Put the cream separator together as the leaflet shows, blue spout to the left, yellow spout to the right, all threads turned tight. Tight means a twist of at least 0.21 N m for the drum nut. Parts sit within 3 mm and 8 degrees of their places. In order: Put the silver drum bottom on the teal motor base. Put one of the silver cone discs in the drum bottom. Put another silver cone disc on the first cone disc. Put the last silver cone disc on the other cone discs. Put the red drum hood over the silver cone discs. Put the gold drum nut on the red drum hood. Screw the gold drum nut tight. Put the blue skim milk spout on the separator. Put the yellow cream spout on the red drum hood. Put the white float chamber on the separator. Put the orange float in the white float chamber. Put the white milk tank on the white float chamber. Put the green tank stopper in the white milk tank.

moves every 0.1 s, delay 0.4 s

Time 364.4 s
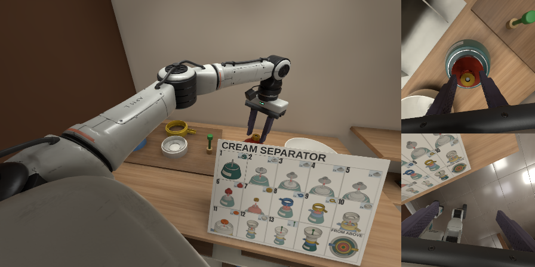C538 R590563257500600499572500431128e615521191 L556595369501600501438500579050e487531338 E543538

L500491500
L498482500500499500500
L491477502500492500500
L481478504500483500540e482487507
L474485507501475499540e470487510
L468493508501471499540
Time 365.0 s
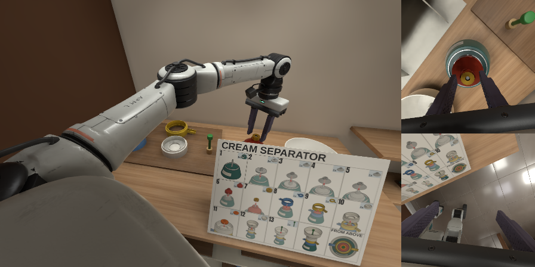C538 R590563257500600499572500431128e615521191 L556593369501600501438500579050e487530337 E543538

L463499508501469499540
L459503509501468499540
L453506511501468500540
L449507512501468500528
L448508512501467500500e455501501
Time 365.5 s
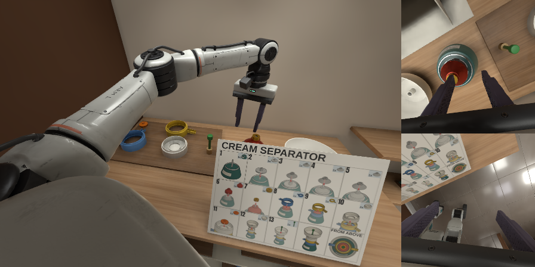C538 R590563257500600499572500431128e615521191 L543585372502600503412500547071e475525342 E543538

L448509511501467501500
L448509511501468501500
L447509512502468501500
L447509512501468502500
L447508511501468502500
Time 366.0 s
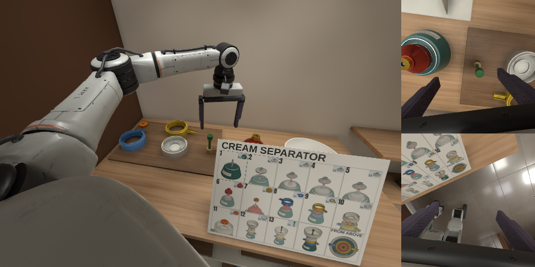C538 R590563257499600499572500431128e615521191 L517589378500600507401501487128e450526345 E543538

L447509511501468502500
L447509511501468502500
L447508511501468502500
L447508510501468502500e477502489
L447508510500468502500
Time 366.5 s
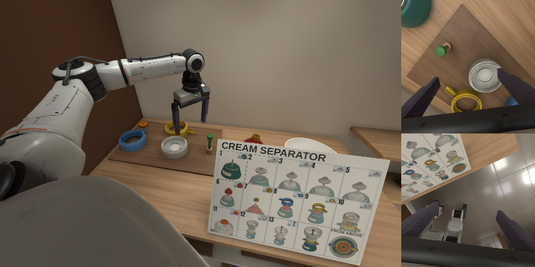C538 R590563257499600499572500431128e615521191 L487593385494599508427501431128e429530342 E543538

L448508511500468502500
L448509510500469503500
L448509510500469503500
L448508510500468502500
L448508510500468502500
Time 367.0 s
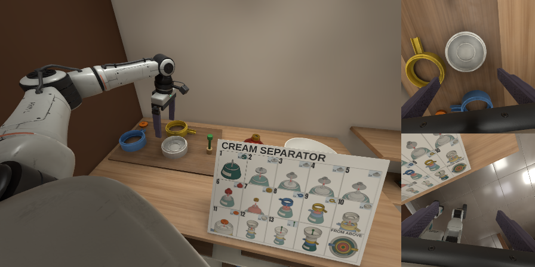C538 R590563257500600499572500431128e615521191 L458598391488599503481500402128e415533336 E543538

L450509509499468502500
L454510508499469502500
L462511507500472503500
L471512506500476502500
L482513504500483501500
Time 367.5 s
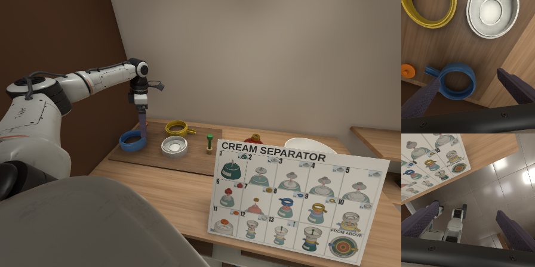C538 R590563257500600499572500431128e615521191 L429603397485599493542499409128e409536333 E543538

L490513503500489501500
L495508502500495501500
hold
L500500500
hold
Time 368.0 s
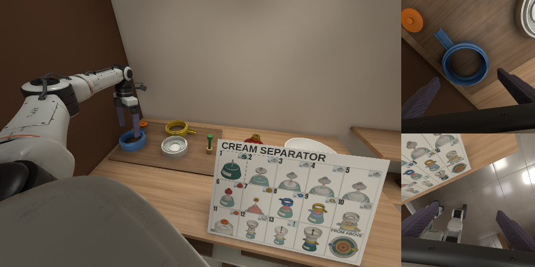C538 R590563257500600499572500431128e615521191 L413610399488598485577499436128e413538335 E543538

L500501500
L500506500
L500511500
L500515500
L501516500500499500500
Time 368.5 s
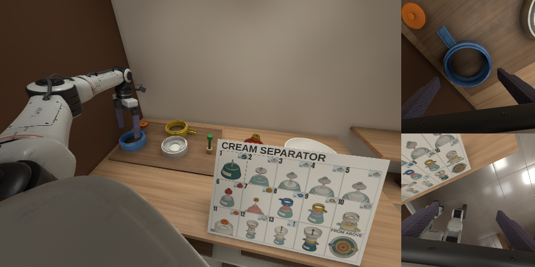C538 R590563257500600499572500431128e615521191 L412611400488598484579500438128e414538336 E543538

L500513500
L500509500500500500473
L500505500
L500503500
hold
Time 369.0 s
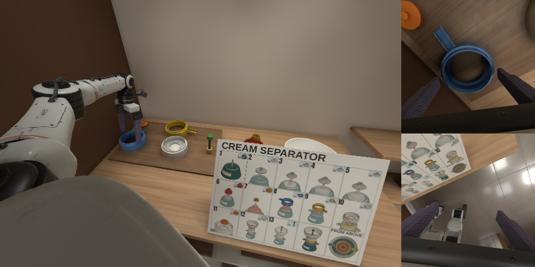C538 R590563257500600499572500431128e615521191 L412618400488598484579500439128e415540336 E543538

hold
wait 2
L501491500500499500500
L503480499500497500500
Re500500500 L516472496500493500500e495488497
L530469493500490500500
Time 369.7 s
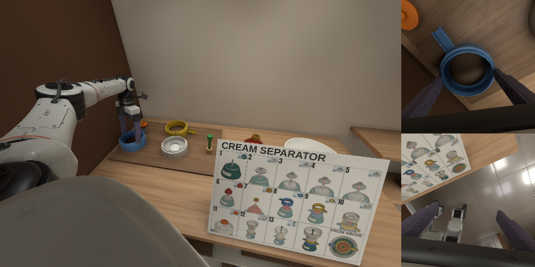C538 R590563257500600499572500431128e615521191 L412620400488598484579500439115e415541337 E543538

L541472491500486500500
L547477489499483500500
L551481489499483500500
L553484488500485500500
L553485488500486499500
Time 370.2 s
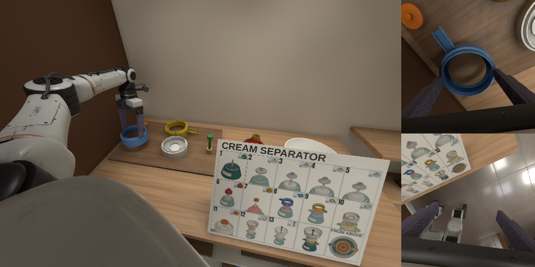C538 R590563257500600499572500431128e615521191 L419609398489598484585500447115e413537335 E543538

L553484488500485499500
L553485488499485499500e517492508
L554485489499486499500e519490507
L554485489500486499500
L553485488500486500500
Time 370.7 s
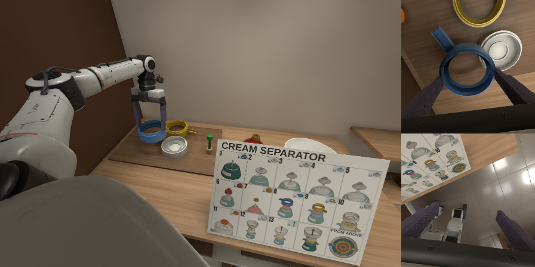C538 R590563257500600499572500431128e615521191 L446599392494598482597501474115e416534337 E543538

L553485488500486500500
L553485489500486499500
L553485489500486499500
L553485489500485499500
L553485489500485500500e533489504
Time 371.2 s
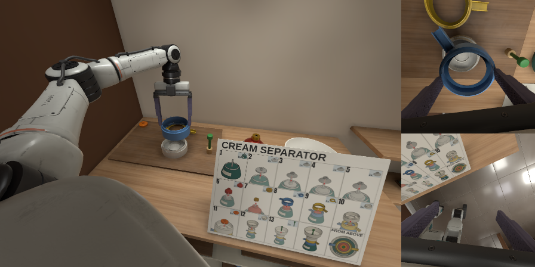C538 R590563257500600499572500431128e615521191 L476590385500598480600501502115e427530341 E543538

L553484489500486500500e535487502
L553484489500486499500e535489500
L553485489500486499500
L553486489501485499500
L553488489501484500500
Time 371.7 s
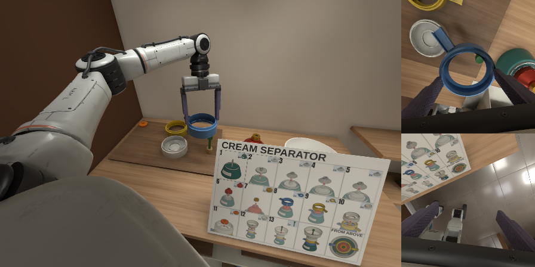C538 R590563257500600499572500431128e615521191 L505582379505598481595501530115e444525344 E543538

L550491490500482500500
L548495491500482499500
L545503492501484499500
L540510492501487499500e530502491
L526515495500490500500e518503493
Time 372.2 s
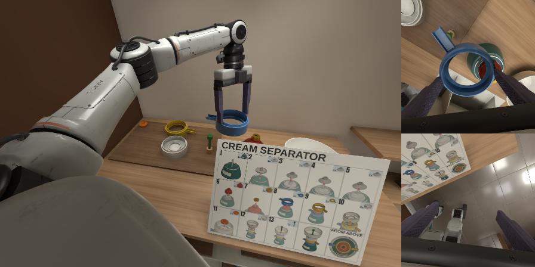C538 R590563257500600499572500431128e615521191 L535574372510598484583500556115e466521343 E543538

L512516498500493500500
L504510500
hold
hold
hold
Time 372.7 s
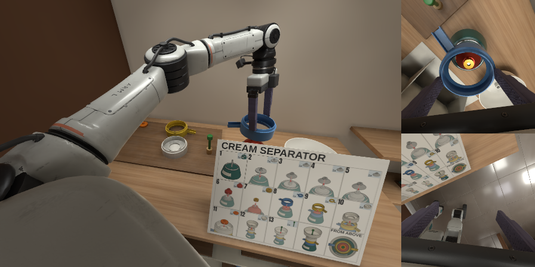C538 R590563257500600499572500431128e615521191 L557577368515598487564501577115e483521338 E543538

L499507500
L499515500501500499500
L499521500
L499522500
L500522500
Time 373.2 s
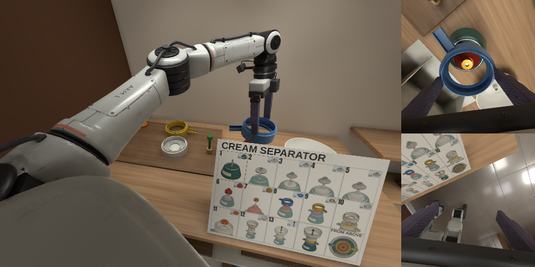C538 R590563257500600499572500431128e615521191 L558580368515598488562500578115e483522338 E543538

L500522500
L500521500
L500521500
L500518500
L500514500500500500513
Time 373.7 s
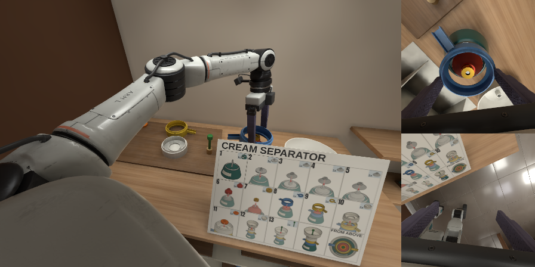C538 R590563257500600499572500431128e615521191 L558592368516598488562499578115e480527340 E543538

L500508500
hold
L500501500
hold
hold
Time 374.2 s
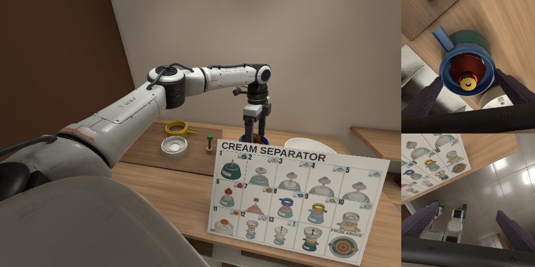C538 R590563257500600499572500431128e615521191 L558601368516598488562499578115e480533341 E543538

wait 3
L500490500e500492499
L499479500e500487499
L498469500500501501500e502484497
L495465503501502502500
L484472511502505503500
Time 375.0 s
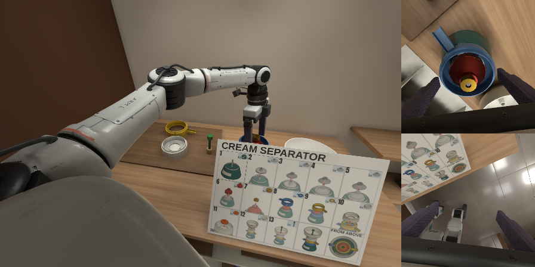C538 R590563257500600499572500431128e615521191 L558601368516598488562499578128e480532341 E543538

L470485519503509504500
L459497526505511505500
L453505529506512506500
L451509530506512506500e474499507
L452512530505511505500e473500506
